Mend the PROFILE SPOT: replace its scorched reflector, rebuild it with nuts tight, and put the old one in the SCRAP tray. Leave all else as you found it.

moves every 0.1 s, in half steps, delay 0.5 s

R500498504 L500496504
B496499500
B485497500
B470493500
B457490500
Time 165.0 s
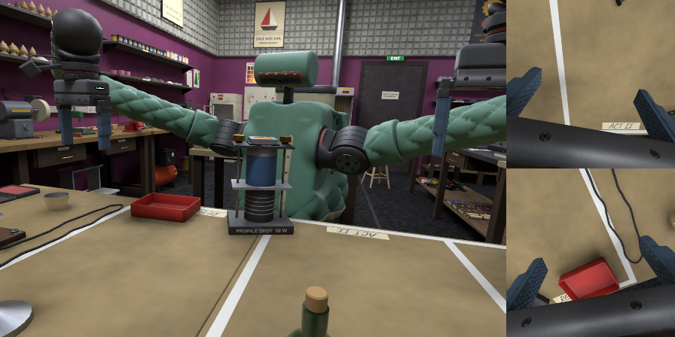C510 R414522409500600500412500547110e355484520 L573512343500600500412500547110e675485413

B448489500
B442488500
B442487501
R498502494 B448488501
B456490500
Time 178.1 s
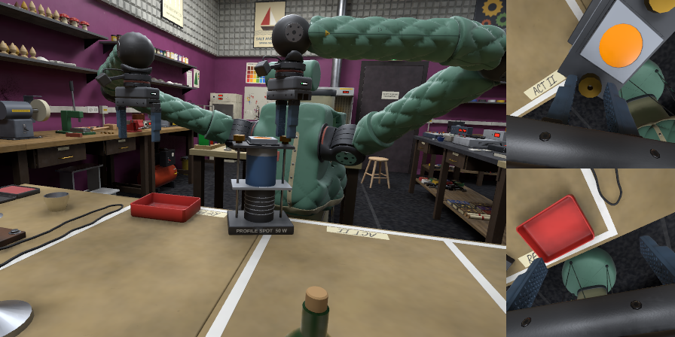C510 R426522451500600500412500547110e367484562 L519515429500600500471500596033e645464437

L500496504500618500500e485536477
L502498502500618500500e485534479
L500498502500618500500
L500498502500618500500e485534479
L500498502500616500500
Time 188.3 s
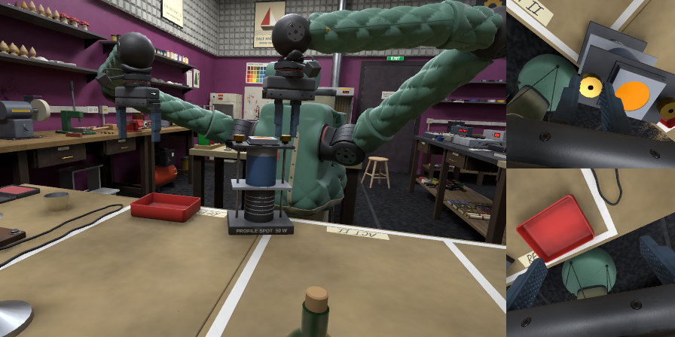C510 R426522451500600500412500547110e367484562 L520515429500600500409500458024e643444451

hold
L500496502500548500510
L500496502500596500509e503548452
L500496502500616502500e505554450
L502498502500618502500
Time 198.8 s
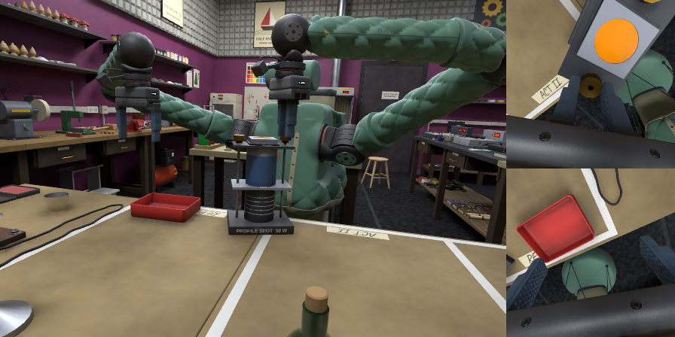C510 R426522451500600500412500547110e367484562 L520514429501600500444500583026e646461439

L500492502498388500500e482456527
L500492502500388502500e480454529
L500492502500388502500e478452533
L500492502500396500500e476454533
L502494502498434500500
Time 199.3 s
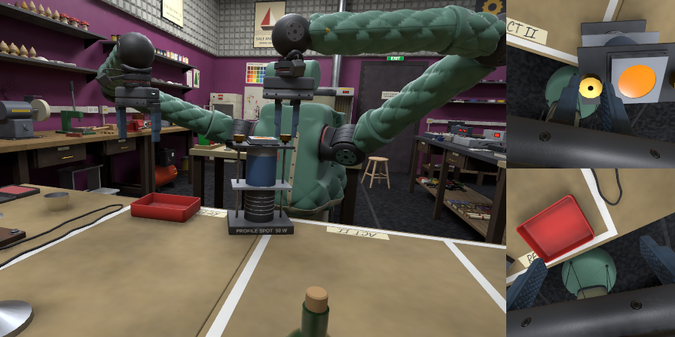C510 R426522451500600500412500547110e367484562 L520514429500600500400500495025e644449447

hold
L502498500500496500500
hold
R502494500500502500500 L502494502
R506480500500508500500 L502480502500502500500e497518480
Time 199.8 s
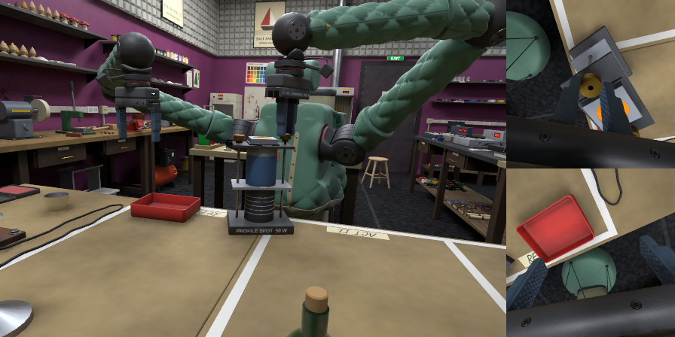C510 R426522451500600500412500547110e367484562 L519514429500600500447500415024e642438456

R514466499500520500500 L506466500500508500500e506536468
R526460494500546500500 L524472494500526500500e523564451
R539462488500572500460 L543486487500546500500e537576452
R549468483500586500460 L560508478500562500500e549576461
R551478483500590500460 L566526476500572500500e550572473
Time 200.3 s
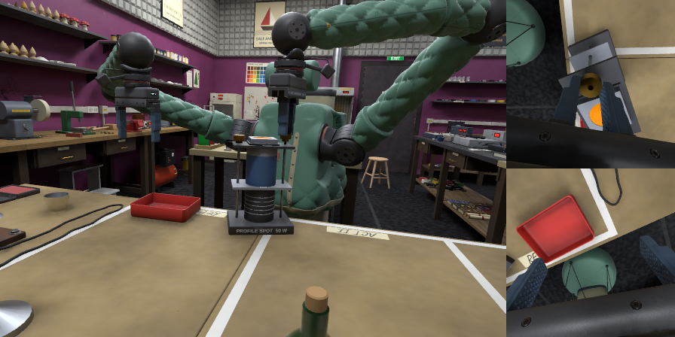C510 R426521451500600500413500549110e368483561 L519512429500600500451500413024e642439456

R549480485500592500460 L566536478500576500500e552572477
R545484485500592500475 L564540478500576500500e549572481
R547486485498592500500 L562542478500574500500e547570485
R547488485498594500500 L564546478500576498500e547570489
R547488485500592500500 L562546478500574498500e545566493
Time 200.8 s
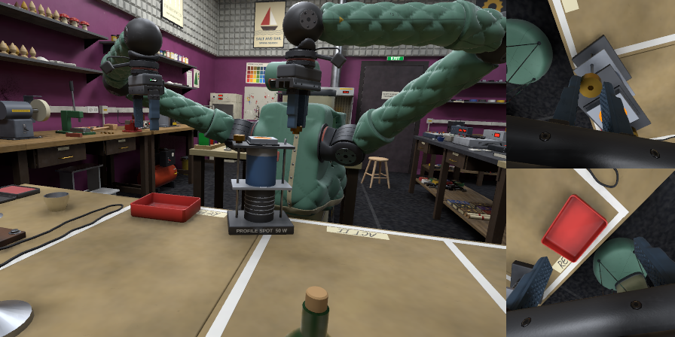C510 R435514448500600501451500587076e374473557 L529510426500600500423500436024e655456448

R545490485500592500500 L559548480500572500500e546564499
R545490485500592500500 L559550480500572500500e544564501
R545490487498592500500 L559552480498572500500e540566503
R547490487498592500500 L557554480498570500500e540562507
R547494487500594500500 L559556480498572498500e541562511
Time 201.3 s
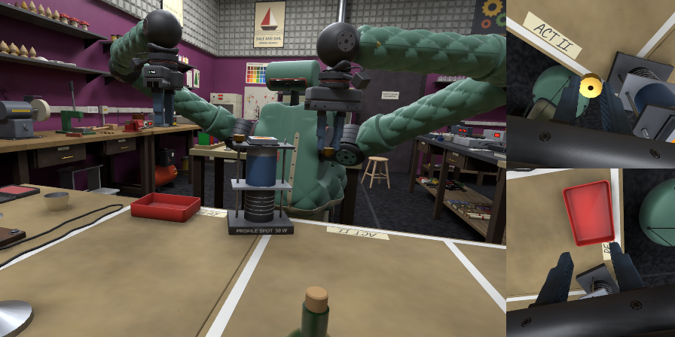C510 R449510443500600500540500591044e383460551 L548524418500600500400500507024e671475446

R547494485500594500500 L559556480500570498500e539558513
R547494483498594500500 L557560480500568500500e537558514
R547492485498592500500 L555564480500566500500e535554516
R545494487500592498500e568454474 L551564483498564500500e529550516
R545494485500592498500e572456475 L543560487498554498500
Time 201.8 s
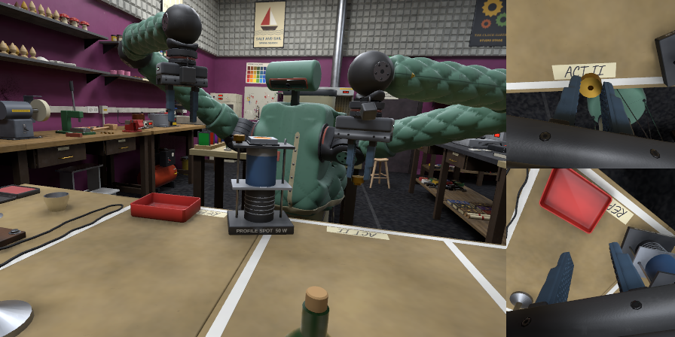C510 R460509439500600500592500539044e395447547 L562537413499600500421500561024e684492449

R545494485500592500500e578456475 L535554488498544500500
R545496485500592500500e580458475 L523544491500528500500
R547496485500594500500 L514536497500516500500
R547496485498592500500 L504524500
R543496487498588500500e560484470 L500516502500502500500
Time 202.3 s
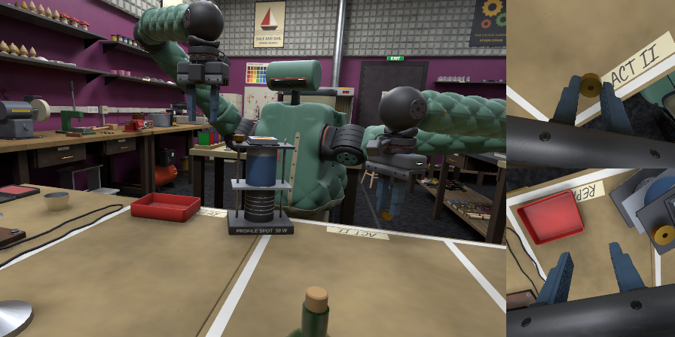C510 R473508434500600500590500455044e412433543 L577555407500600500470500595024e694507455

R539496488500580500500e548494467
R533498490500568500500e536502466 L498498502
R526496494500552500500e520508467
R516498497500534500500e510510473
R506498498500518498500
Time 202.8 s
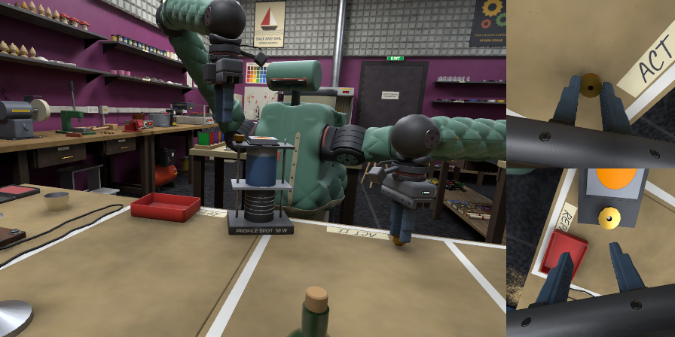C510 R486507429500600500526500403044e432422541 L581566405500600500488500599024e697511456

hold
hold
R500496504
hold
hold
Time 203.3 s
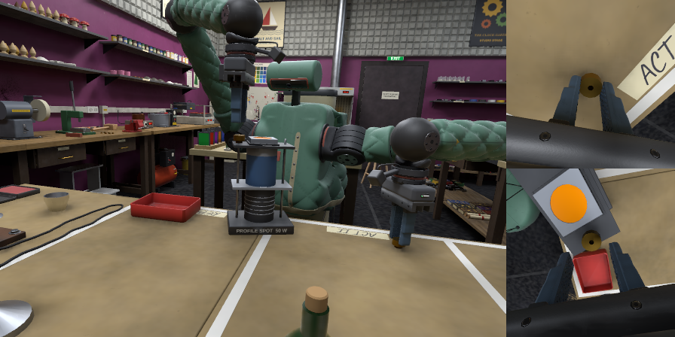C510 R493507427500600500478500403044e437422537 L581566405500600500488500599024e697511456

R498496504
R498494506
hold
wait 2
R500510502 L500498502500500500520
R500522500500500502500
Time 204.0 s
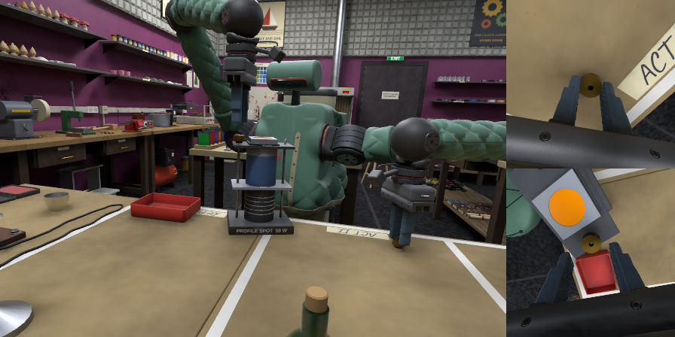C510 R493507427500600500477500403044e436422538 L581566405500600500488500599024e697511456

R500528500
R500526502
R500522504 L500496504
R500514504
R500506504
hold
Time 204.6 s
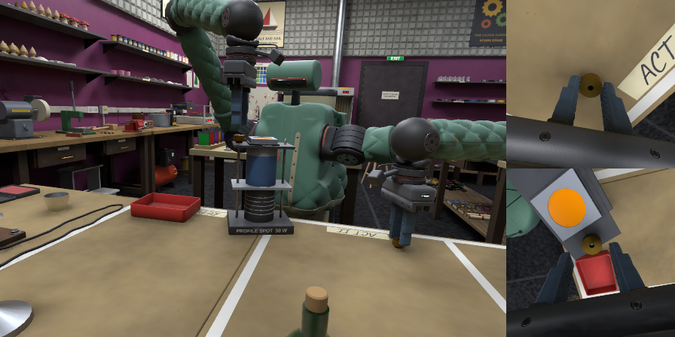C510 R493510426500600500477500403044e437423536 L581566405500600500488500599044e697511456

hold
R498498502500500500460
R498498502500500500460
R500496504500500500460
R500496504500500500462
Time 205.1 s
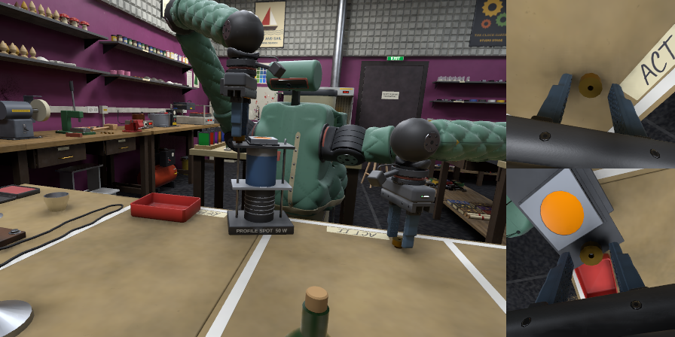C510 R493515426499600500477500403044e436423535 L581566405500600500488500599044e697511456

hold
hold
hold
hold
hold
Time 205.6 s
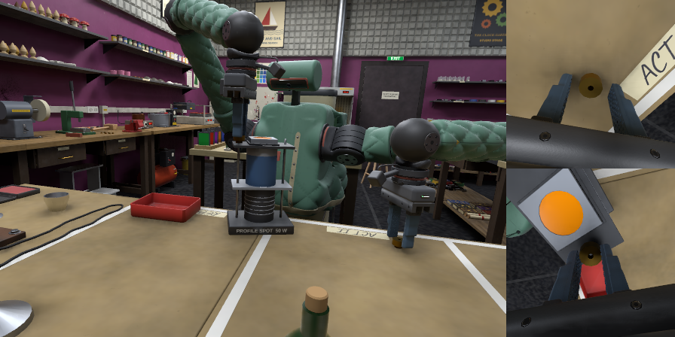C510 R493515426499600500477500403024e436423535 L582566405500600500488500599044e697511456

hold
hold
hold
L498496504
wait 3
R500496504500458500500
R500496504500414500500
R500496504500390498500 L498496502
R500496504500390498500e444562462
R500496504500392498500
R500496504500390500500
R500496504500392500500e460562461
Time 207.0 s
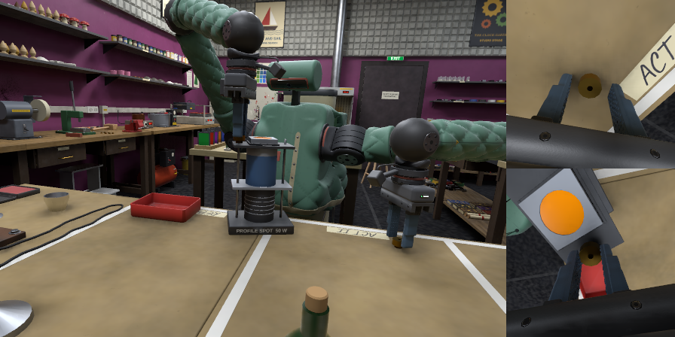C510 R493515426499600500496500400024e431427533 L581566405500600500488500599044e697511456

R500496504500392498500
R500496504502394498500e468560464
R500496504502392500500
R500496502500392500500
R500496502500392498500e478558467
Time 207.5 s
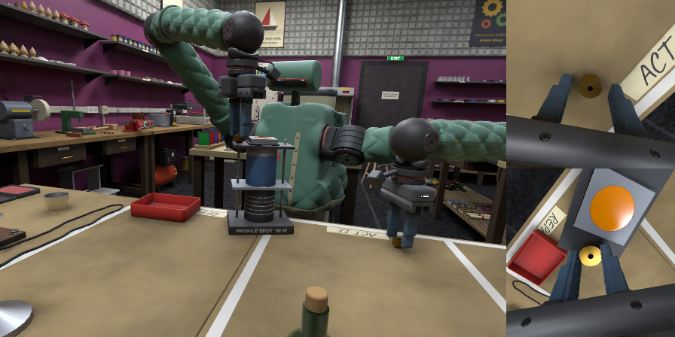C510 R493515426499600500582501442024e417441527 L581566405500600500488500599044e697512456

R500496504500392498500
R502496504500392500500
R502496504502392500500e486554467
R502496504502392498500
R502496504500392498500e490550471
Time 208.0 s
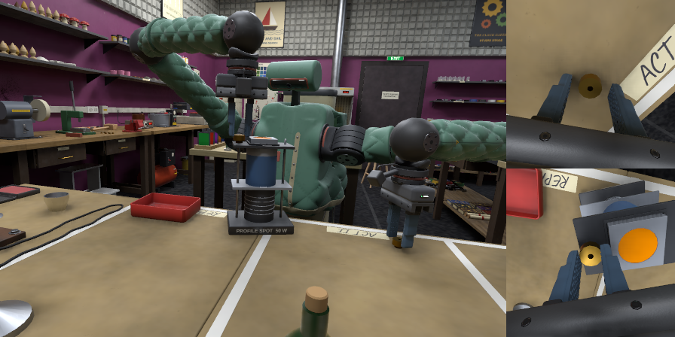C510 R493515426499600500590501544024e409455521 L581566405500600500488500599044e697512456

R502496504500392498500
R502496504502392500500
R502496504502394500500e498548472
R502496504502392498500
R502496504502394498500e500544474
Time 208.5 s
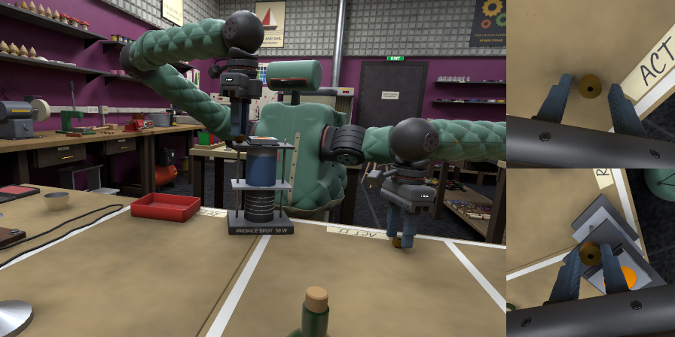C510 R493515426499600500523500597024e404467516 L581566405500600500488500599044e697511457

R502498504502392498500
R502498504500392500500
R502498504500394500500e504542476
R500498504502398500500
R500498504502436500500
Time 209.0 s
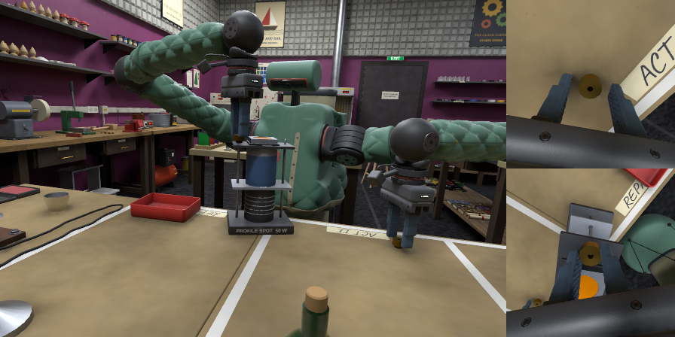C510 R493515426499600500432500573024e401478512 L581566405500600500488500599044e697512457

R500498504500476500500
R500498504500496500500
hold
R500498504500508500510
R500498504500548500509e508486499
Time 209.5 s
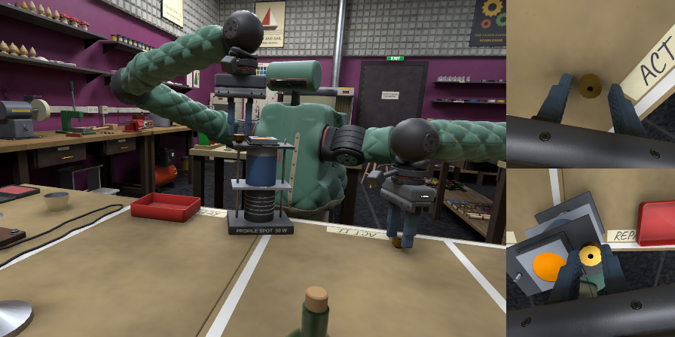C510 R493515426499600500401499489024e400486508 L581566405500600500488500599044e697512457

R500498504500590500500
R500494504500610500500
R500498504500616498500e512466507
R500496502498618498500
R500496502498616500500
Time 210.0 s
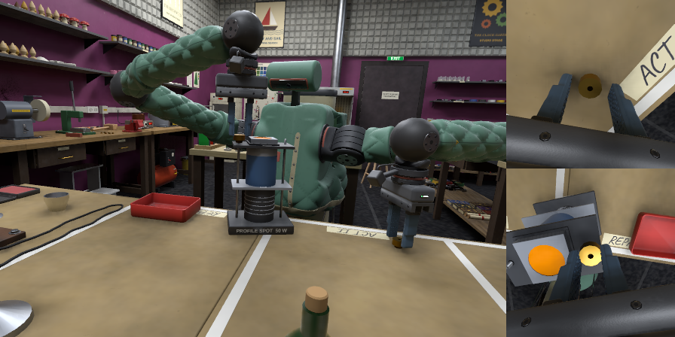C510 R493515426499600500400499491030e400485509 L581566405500600500488500599044e697512457

R500496504500618500500e516464507
R500498504500618500500
R498496504498618500500e517460509
R498496502498614500500
R498496502498616500500e523458510
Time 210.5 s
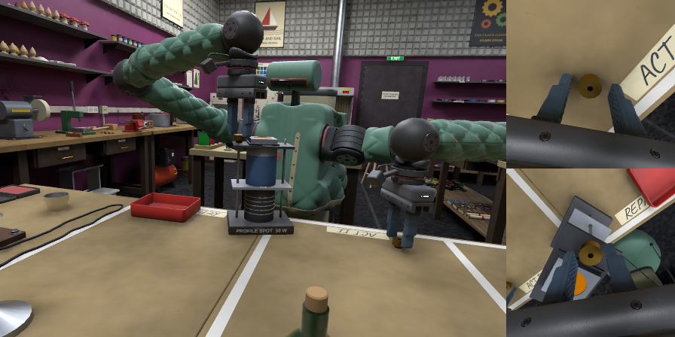C510 R493515426499600500447500585033e402475513 L581566405500600500488500599044e697512456

R500498504500616500500
R500496504500618500500e527456510
R500496502498618500500
R500496502498616500500e533454512
R500496504498616500500
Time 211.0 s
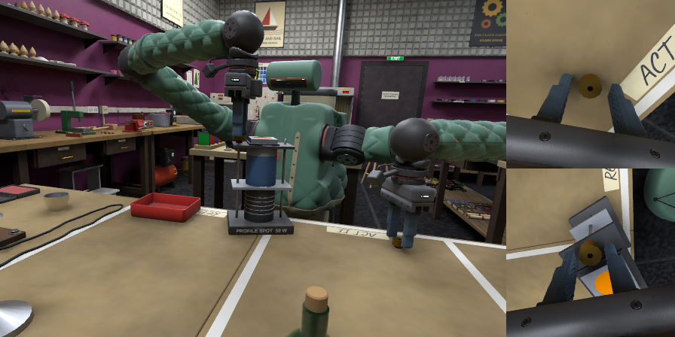C510 R493515426499600500539500592033e405463518 L581566405500600500488500599044e697511456

R500496504498616500500e539452511
R500496504500614500500
R500496504500616500500e548452509
R498498502500618500500
R498496502498618500500e557450512
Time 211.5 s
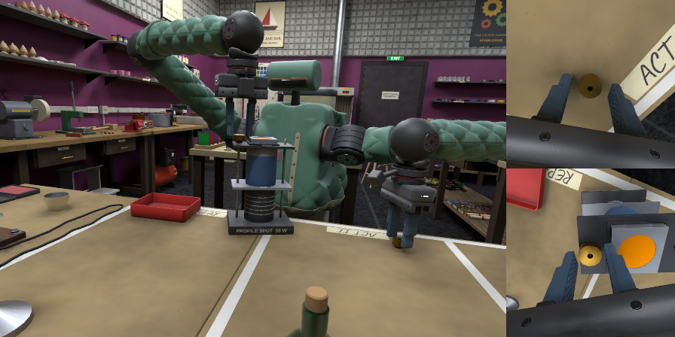C510 R493515426500600500600500510033e412449524 L581566405500600500488500599044e697512456

R500496502498616500500
R500496504498616500500
R500498504500614500500e572454507
R498498504500616500500
R500496502500610500500
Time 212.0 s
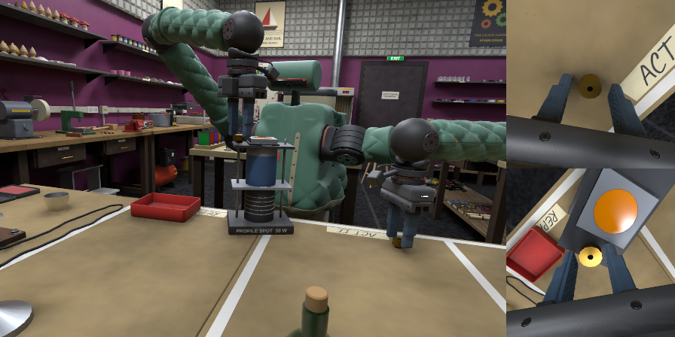C510 R493515426500600500549500413033e423434530 L581566405500600500488500599044e697512456

R498496502500570500500
R498496502500518500488
R498498504500456500500
R498498504500410500500
R500498504500386500500
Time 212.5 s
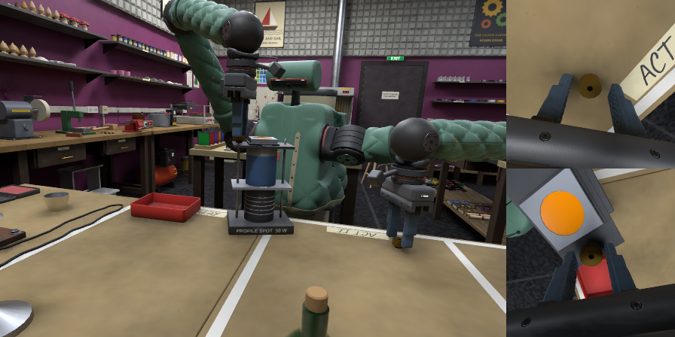C510 R493515426500600500457500410033e441420536 L581566405500600500488500599044e697511456

R500498504500382500500e434562462
R500498504500382500495
R500498504500382500500
R500498502500384498500e448566461
R500498502500382498500
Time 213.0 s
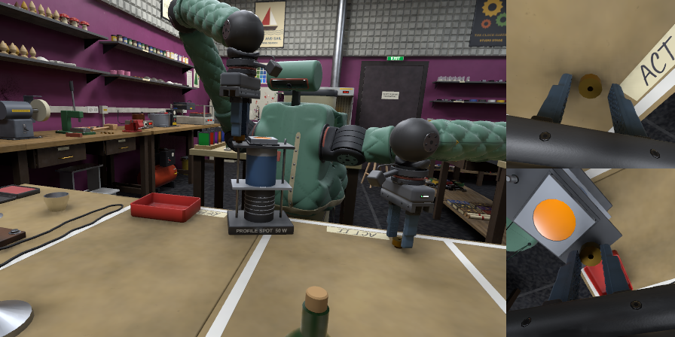C510 R493515426499600500488500401025e433426534 L581566405500600500488500599044e696511456

R500498502500384498500
R500498502500382498500e462566462
R500498502500382498500
R500498502500382500500
R500498502500384498500e476562464
